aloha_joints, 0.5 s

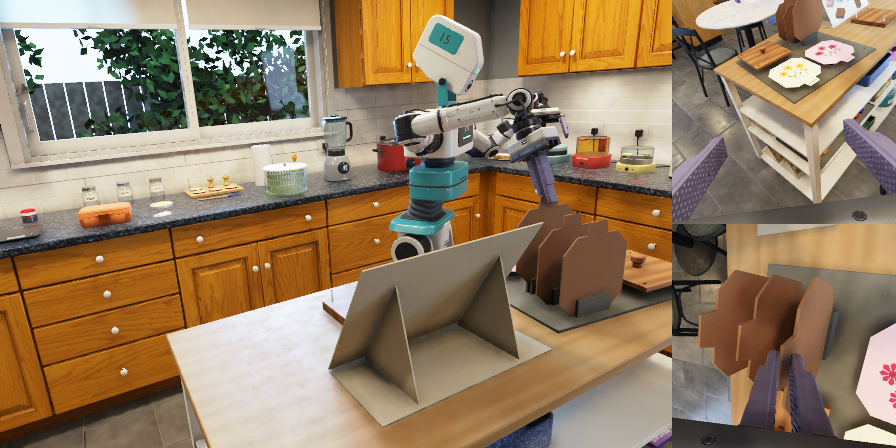R joints -45 106 56 85 82 -83 -44, 511 -584 249, 34 -27 -90, -70 56 -44, 12. L joints 22 62 18 109 120 -93 141, 405 280 313, 28 -82 -50, -95 -30 -3, 128. Torso joints 392. Base. Camera 635 -1800 535, -50 82 -28, 86 51 -6
[0.380, 1.089, 0.309, 1.895, 2.099, -1.616, 2.456, 1.00, -0.780, 1.849, 0.979, 1.476, 1.425, -1.447, -0.771, 0.10, 0.392, 0.000, 0.000, 0.000]

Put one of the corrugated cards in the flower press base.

[0.379, 1.088, 0.310, 1.895, 2.099, -1.616, 2.456, 1.00, -0.625, 1.772, 1.014, 1.677, 1.392, -1.630, -0.686, 0.00, 0.392, 0.000, 0.000, 0.000]
